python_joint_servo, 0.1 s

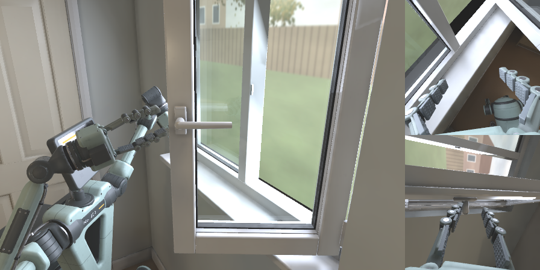R joints 119 64 -51 98 -79 45 -68, 495 -226 1494, 73 63 26, -11 -27 96, 48. L joints 167 49 -108 102 -63 97 -129, 438 215 1267, 61 0 -79, 0 -100 0, 116. Torso joints 285. Camera 762 -813 1686, -24 91 -33, 97 25 0
right.servo_j([2.070, 1.114, -0.895, 1.710, -1.383, 0.788, -1.180])
right.gripper.move(0.048)
left.servo_j([2.911, 0.848, -1.881, 1.776, -1.099, 1.695, -2.251])
left.gripper.move(0.116)
torso.move(0.285)

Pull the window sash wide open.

right.servo_j([2.216, 1.085, -0.978, 1.875, -1.717, 0.891, -0.792])
left.servo_j([2.911, 0.849, -1.881, 1.776, -1.100, 1.694, -2.252])
